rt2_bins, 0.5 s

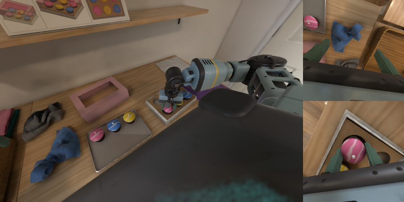R 366 -314 47, 0 0 -100, 65 76 0, 53. L 422 270 256, 0 0 -100, -1 100 0, 110. Base. Head -35 50. Camera 144 -44 511, 53 -37 -77, -57 -82 0

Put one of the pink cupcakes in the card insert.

0 129 129 124 128 128 128 136 128 128 128 128 128 128 0 128 128 128 128 128
